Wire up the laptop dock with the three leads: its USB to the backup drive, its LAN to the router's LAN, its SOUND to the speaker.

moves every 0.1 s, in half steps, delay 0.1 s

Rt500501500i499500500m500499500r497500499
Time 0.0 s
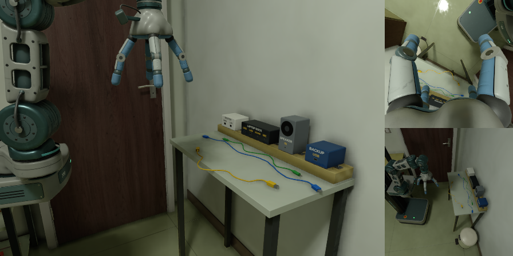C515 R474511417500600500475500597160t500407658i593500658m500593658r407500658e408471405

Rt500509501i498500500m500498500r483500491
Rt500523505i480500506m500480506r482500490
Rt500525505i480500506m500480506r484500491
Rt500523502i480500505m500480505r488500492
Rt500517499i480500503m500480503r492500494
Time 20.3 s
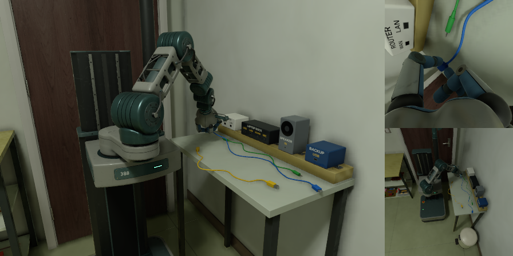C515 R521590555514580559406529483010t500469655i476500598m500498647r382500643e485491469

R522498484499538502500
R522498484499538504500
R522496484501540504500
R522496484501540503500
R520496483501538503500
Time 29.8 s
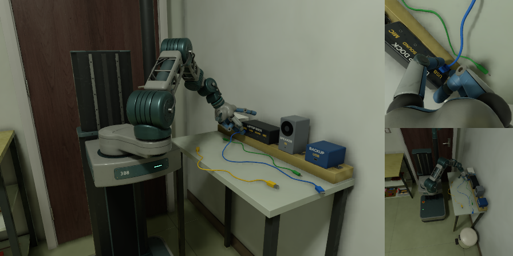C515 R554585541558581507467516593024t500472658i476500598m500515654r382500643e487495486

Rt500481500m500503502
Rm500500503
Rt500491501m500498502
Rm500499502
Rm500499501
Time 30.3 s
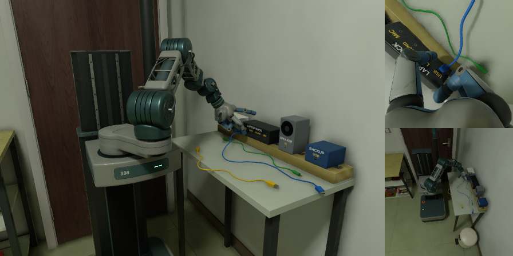C515 R554586541558581507467516593047t500452657i476500598m500518657r382500643e487495486

Rt500501500
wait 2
R494492498
R485480493500502500500
R475470488499508504500
R465464484496514507500
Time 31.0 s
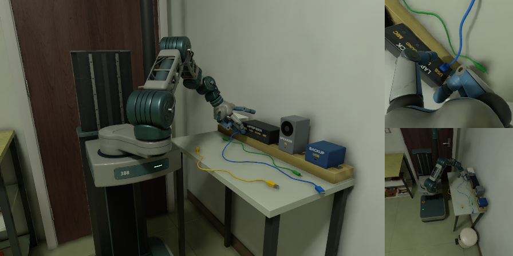C515 R551582539558581505469516594046t500453657i476500598m500518657r382500643e485493484

R460470481492522510500
R459478478492530512500
R463486479493534517500
R464492480492536518500
R465494478492536518500e506510521
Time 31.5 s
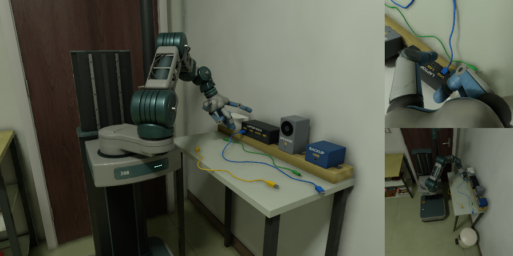C515 R541577534546588487491519598046t500453657i476500598m500518657r382500643e483491487

R465494478494536517500
R464492476496536518500
R464490476496536520500
R465490478496534518500
R467490479499532516500
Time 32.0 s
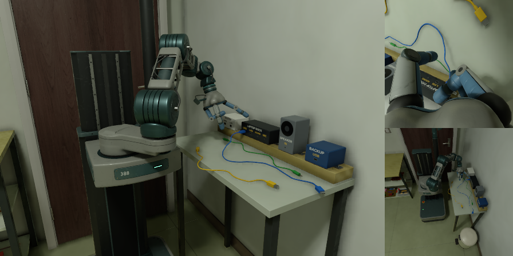C515 R531575527525593472519523595046t500453657i476500598m500518657r382500643e485492490

R474492483499524515500
R483494488499516510500
R491498495
hold
hold
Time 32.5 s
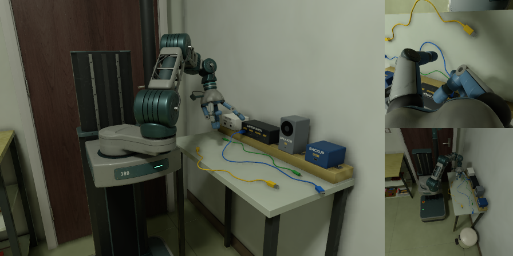C515 R526574524515594469529526592046t500453657i476500598m500518657r382500643e486491489

hold
Ri501500509m500508499r506500504
R500498500500502500500i506500515r517500511
Ri506500515m500509500r517500511
Ri508500515m500508501r518500510
Ri509500514r519500508
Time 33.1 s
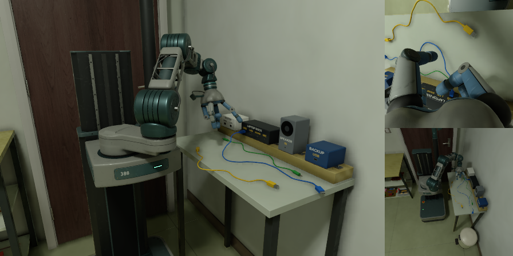C515 R526573525514594469530526592054t500453657i481500612m500526657r397500653e486491489

Ri510500514r519500507
Ri511500513r520500506
Ri512500513r520500505
Ri512500512r520500504
Ri513500512r520500503
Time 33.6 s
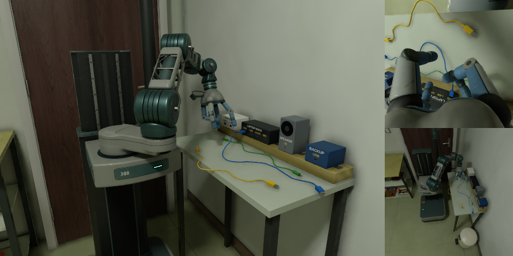C515 R526573525514594469530526592058t500453657i496500633m500530658r425500663e486491489

Ri514500511r520500501
Ri515500510r520500500
Ri516500509r520500499
R503502499502500501500i516500508r520500498
R507506498504504499500i517500507r520500497
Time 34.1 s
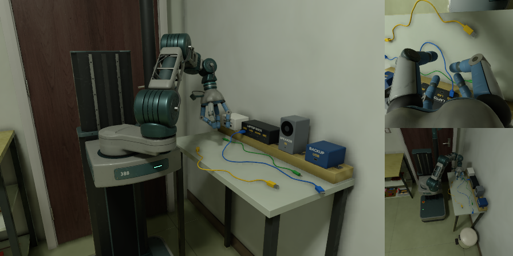C515 R527574525514594469530525592058t500453657i520500649m500530658r458500664e486491489

R514512496507508498500i517500506r519500495
R518520495509514499500i518500505r519500494e509508480
R523528495513518498500i518500504r518500493e512508475
R525532493517524499500i519500503r518500492e515510467
R523534493523528501500i519500502r517500491e513512454
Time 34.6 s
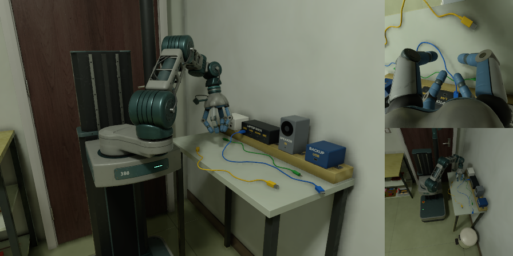C515 R532579524512596476543516589058t500453657i546500657m500530658r486500655e489494484

R520538492527532502500i519500501r517500490e511512447
R516538490530538505500i519500500r516500489
R505536491532542510500i519500498r515500488
R494532492535546516500i519500497r514500488e510520438
R482524492536548520500i519500496r513500487e501520433
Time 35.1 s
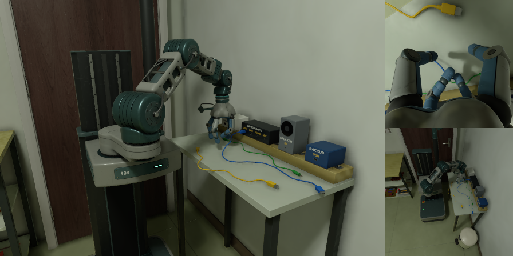C515 R534588522503600496568501573058t500453657i571500657m500530658r508500641e491497473

R474514489536550524500i517500496r512500486e502522435
R464506488534548530500i513500497r509500488e499524437
R458498488531546533500i510500498r506500490e494520439
R452488486528544536500i508500498r504500492e493518443
R448480485526542538500i508500498r502500493e491518449
